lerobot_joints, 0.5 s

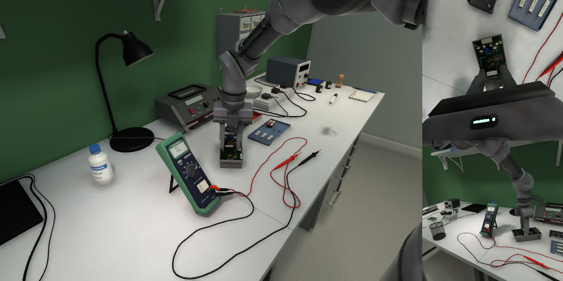R joints -34 69 61 -16 52 22, 554 340 755, 9 3 -100, 0 -100 -3, 40. Torso joints 101. Camera -80 356 1171, 84 6 -54, 6 -100 -2
{"j1.pos": -33.7, "j2.pos": 69.3, "j3.pos": 60.6, "j4.pos": -16.1, "j5.pos": 52.1, "j6.pos": 21.8, "grip.pos": 36, "t1.pos": 100.9}

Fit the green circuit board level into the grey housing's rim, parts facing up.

{"j1.pos": -33.7, "j2.pos": 69.5, "j3.pos": 60.5, "j4.pos": -16.1, "j5.pos": 52.1, "j6.pos": 21.8, "grip.pos": 50, "t1.pos": 100.8}
